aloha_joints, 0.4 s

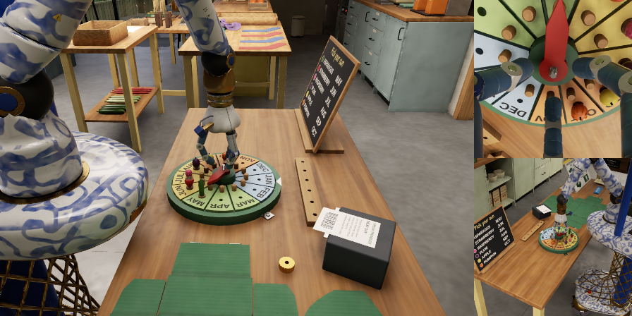R joints -35 33 19 122 -23 28 -69, 307 301 90, 1 1 -100, -76 65 -1, 41, tips 0 -29 147, 25 14 147, -25 14 147. Torso joints 583. Base. Camera 565 -410 527, -26 83 -50, 96 29 0
[-0.605, 0.569, 0.331, 2.123, -0.394, 0.491, -1.198, 0.29, 0.000, -0.029, 0.147, 0.025, 0.014, 0.147, -0.025, 0.014, 0.147, 0.583, 0.000, 0.000, 0.000]

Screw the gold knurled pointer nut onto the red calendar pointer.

[-0.425, 0.531, 0.334, 2.134, -0.352, 0.512, -1.428, 0.29, 0.000, -0.029, 0.147, 0.025, 0.014, 0.146, -0.025, 0.015, 0.147, 0.584, 0.000, 0.000, 0.000]
